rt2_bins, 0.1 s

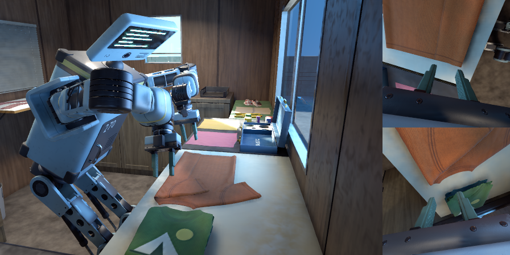R 394 -280 892, 13 -54 -83, 98 -5 19, 44. L 419 108 887, 19 -1 -98, -98 7 -19, 40. Base. Camera 605 -1037 1256, -15 95 -27, 99 16 -1

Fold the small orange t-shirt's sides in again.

0 137 130 128 132 129 128 154 134 128 128 128 129 128 162 128 128 128
